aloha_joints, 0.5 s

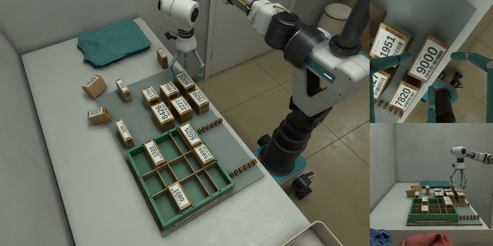R joints 105 95 -86 123 -85 100 26, 354 -396 104, 0 0 -100, -100 -5 0, 85, tips 0 -49 200, 42 25 200, -42 24 200. Torso joints 244. Base. Camera 751 301 875, -28 -50 -82, -87 50 -1
[1.836, 1.650, -1.498, 2.142, -1.476, 1.747, 0.454, 0.48, 0.000, -0.049, 0.200, 0.042, 0.025, 0.200, -0.042, 0.024, 0.200, 0.244, 0.000, 0.000, 0.000]

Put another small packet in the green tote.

[1.805, 1.664, -1.522, 2.155, -1.506, 1.696, 0.448, 0.48, 0.000, -0.049, 0.200, 0.043, 0.025, 0.200, -0.042, 0.024, 0.200, 0.244, 0.000, 0.000, 0.000]
